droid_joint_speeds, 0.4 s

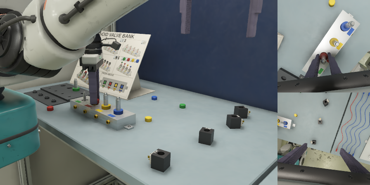R joints 163 63 -132 92 -61 115 -156, 360 -420 309, 0 0 -100, 0 -100 0, 128. L joints 102 19 -103 94 101 -80 16, 452 47 43, 0 0 -100, -83 -56 0, 30. Torso joints 357. Base. Camera -188 -635 339, 77 58 -28, 60 -80 1

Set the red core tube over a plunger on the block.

[0.00, 0.00, 0.00, -0.01, 0.00, 0.00, 0.00, 0.00, -0.08, 0.01, 0.11, 0.00, -0.09, -0.09, -1.98, 1.00, -0.002, 0.000, 0.000, 0.000]
